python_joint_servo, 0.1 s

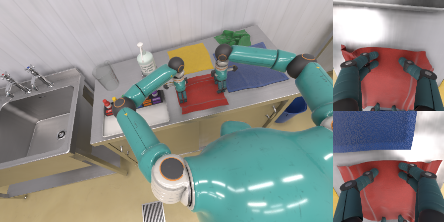R joints 78 38 -60 88 78 -96 -117, 488 -86 918, 0 0 -100, -100 0 0, 45, tips 0 -31 145, 12 30 147, -12 30 146. L joints 82 46 -68 91 -95 89 62, 486 125 919, -1 0 -100, 100 1 -1, 45, tips 0 32 145, 12 -30 147, -12 -30 147. Torso joints 483. Base. Camera -52 177 1665, 53 6 -85, -18 -97 -18
right.servo_j([1.365, 0.658, -1.048, 1.533, 1.362, -1.674, -2.041])
right.gripper.move(0.045)
right.move_thumb(0.000, -0.031, 0.145)
right.move_index(0.012, 0.030, 0.147)
right.move_middle(-0.012, 0.030, 0.146)
left.servo_j([1.426, 0.805, -1.185, 1.595, -1.658, 1.559, 1.081])
left.gripper.move(0.045)
left.move_thumb(0.000, 0.032, 0.145)
left.move_index(0.012, -0.030, 0.147)
left.move_middle(-0.012, -0.030, 0.147)
torso.move(0.483)
base.move(0.000, 0.000, 0.000)

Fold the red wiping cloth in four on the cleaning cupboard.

right.servo_j([1.360, 0.656, -1.051, 1.530, 1.358, -1.669, -2.043])
right.move_thumb(0.000, -0.032, 0.145)
left.servo_j([1.421, 0.802, -1.189, 1.591, -1.663, 1.553, 1.079])
left.gripper.move(0.044)
left.move_thumb(0.000, 0.032, 0.146)
